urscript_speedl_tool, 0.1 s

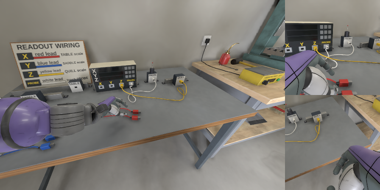R 335 128 175, -59 79 -14, 37 43 83, 15, tips 17 26 107, 17 68 108, 6 44 75, -10 40 66. L -77 321 319, 57 79 22, 17 15 -97, 4, tips 16 -45 122, 21 -87 126, 5 -41 64, -10 -37 59. Base. Camera 381, 0 58 82, 100 0 0

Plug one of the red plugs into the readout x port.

speedl(in_tool([0.000, 0.000, 0.000, 0.00, 0.00, 0.00]), a=5) # right
rq_move(214) # right
set_thumb([0.000, 0.000, 0.000]) # right
set_index([0.000, 0.000, 0.000]) # right
set_middle([0.000, 0.000, 0.000]) # right
set_ring([0.000, 0.000, 0.000]) # right
speedl(in_tool([0.069, 0.034, 0.074, 0.00, 0.00, 0.00]), a=5) # left
rq_move(244) # left
set_thumb([0.000, 0.000, 0.000]) # left
set_index([0.000, 0.000, 0.000]) # left
set_middle([0.000, 0.000, 0.000]) # left
set_ring([0.000, 0.000, 0.000]) # left
set_base([0.000, 0.000, 0.00])
